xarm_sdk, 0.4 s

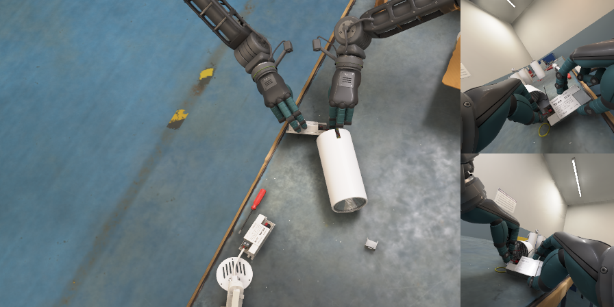R 471 212 32, 35 70 -63, 66 29 69, 34, tips 15 22 124, 24 71 125, 7 71 125, -10 43 56. L 453 290 36, 48 8 -87, -84 -26 -48, 0, tips 15 -41 125, 17 -51 125, 7 -44 74, -10 -40 66. Base. Camera 1242 498 1352, -42 -27 -87, -42 90 -8
right.set_servo_cartesian([470.8, 211.5, 32.5, 132.0, -20.8, 135.5])
right.set_gripper_position(302)
right.move_thumb(15.3, 21.8, 124.2)
right.move_index(23.9, 71.1, 125.0)
right.move_middle(6.7, 70.7, 125.2)
right.move_ring(-10.0, 43.4, 55.6)
left.set_servo_cartesian([452.8, 290.0, 36.2, -151.1, -3.2, -74.8])
left.set_gripper_position(0)
left.move_thumb(14.6, -41.3, 125.4)
left.move_index(16.7, -50.6, 125.4)
left.move_middle(6.6, -43.7, 74.2)
left.move_ring(-10.1, -40.2, 65.7)
base.move(0.0, 0.0, 0.0)

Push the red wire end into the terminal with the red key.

right.set_servo_cartesian([470.7, 211.5, 32.5, 132.0, -20.7, 135.6])
right.set_gripper_position(169)
right.move_thumb(17.7, 50.8, 115.2)
right.move_index(22.2, 56.0, 121.0)
right.move_middle(6.0, 57.8, 120.4)
right.move_ring(-9.9, 42.8, 55.8)
left.set_servo_cartesian([452.9, 289.7, 36.2, -151.1, -3.3, -74.8])
left.move_thumb(15.6, -50.6, 122.8)
left.move_index(17.8, -44.0, 122.5)
left.move_middle(6.6, -43.8, 68.9)
left.move_ring(-10.1, -40.7, 62.0)
base.move(0.0, -0.1, 0.0)
